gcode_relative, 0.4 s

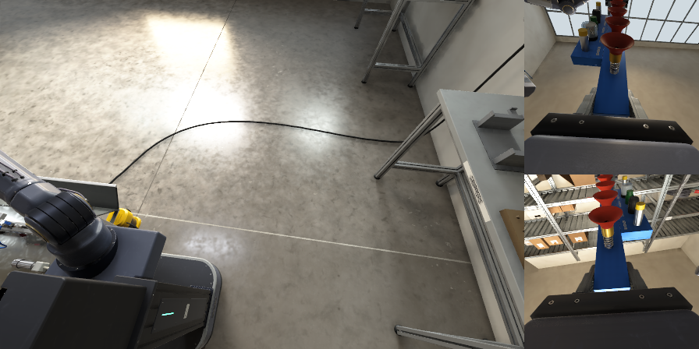R 639 -138 234, -6 86 50, -100 -7 0, 50. L 611 294 235, 6 -87 49, 100 7 0, 50. Base. Camera -500 -74 735, 6 -49 -87, -99 -12 0

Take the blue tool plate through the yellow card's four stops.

T1 G91 G1 X-11.8 Y-79.3 Z0.2 A-0.4 B0.2 C-3.3 S39.9
T2 G91 G1 X12.9 Y-77.6 Z-0.2 A0.0 B-0.1 C-3.2 S39.9
